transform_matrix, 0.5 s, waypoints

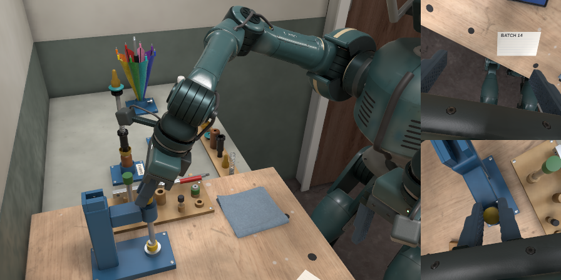R 645 -137 973, 37 -22 -90, -51 -86 0, 20. L 443 224 1030, 0 0 -100, 0 -100 0, 110. Base. Camera 824 343 1440, -46 -68 -57, -83 55 1
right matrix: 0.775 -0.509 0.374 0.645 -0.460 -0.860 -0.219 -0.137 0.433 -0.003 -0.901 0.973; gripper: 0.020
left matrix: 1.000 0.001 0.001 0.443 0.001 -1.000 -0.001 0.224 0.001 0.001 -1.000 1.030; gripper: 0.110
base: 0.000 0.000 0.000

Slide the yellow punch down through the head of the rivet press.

right matrix: 0.775 -0.509 0.374 0.645 -0.459 -0.861 -0.220 -0.137 0.434 -0.001 -0.901 0.972; gripper: 0.030
